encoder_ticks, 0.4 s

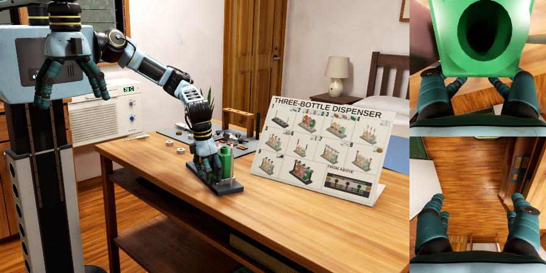R joints 115 21 -101 64 -68 99 132, 555 -126 382, 0 0 -100, 0 100 0, 112, tips 19 -66 131, 19 66 131, -19 66 131, -19 -66 131. L joints 36 50 -48 93 -130 89 13, 486 333 49, 6 15 -99, 95 -31 1, 49, tips 19 33 131, 19 -32 131, -19 -28 130, -19 29 131. Torso joints 793. Base. Camera 1317 -443 548, -70 64 -31, 67 74 1
3356,2287,899,2777,1269,3170,3556,112,19,-66,131,19,66,131,-19,66,131,-19,-66,131,2457,2621,1501,3104,563,3058,2199,49,19,33,131,19,-32,131,-19,-28,130,-19,29,131,793,0,0,2048

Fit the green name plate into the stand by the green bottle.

3357,2288,899,2777,1269,3170,3556,112,19,-66,131,19,66,131,-19,66,131,-19,-66,131,2459,2628,1505,3117,570,3067,2202,60,19,35,131,19,-40,130,-19,-34,131,-19,35,131,793,0,0,2048
